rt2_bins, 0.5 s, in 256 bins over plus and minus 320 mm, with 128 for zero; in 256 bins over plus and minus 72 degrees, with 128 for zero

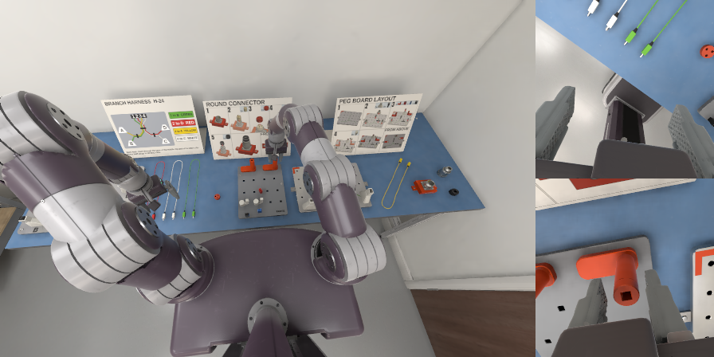R 554 -93 81, 0 0 -100, -1 -100 0, 40. L 306 345 226, 0 0 -100, 45 -89 0, 94. Base. Camera 9 -5 871, 48 -5 -87, -9 -100 0

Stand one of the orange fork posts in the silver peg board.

0 128 128 124 128 127 128 255 128 128 128 128 128 128 0 128 128 128
